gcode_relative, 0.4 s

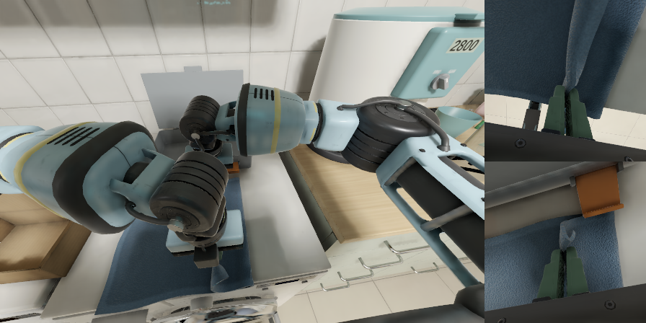R 532 35 65, 15 0 -99, -1 -100 0, 6. L 329 33 64, -1 0 -100, 0 -100 0, 4. Base. Head -7 43. Camera 210 -9 425, 73 -9 -68, -12 -99 0

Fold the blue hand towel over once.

T1 G91 G1 X0.5 Y18.0 Z-28.4 A-0.2 B0.1 C-0.1 S49.8
T2 G91 G1 X0.3 Y17.5 Z-28.8 A-0.1 B0.0 C0.1 S49.7
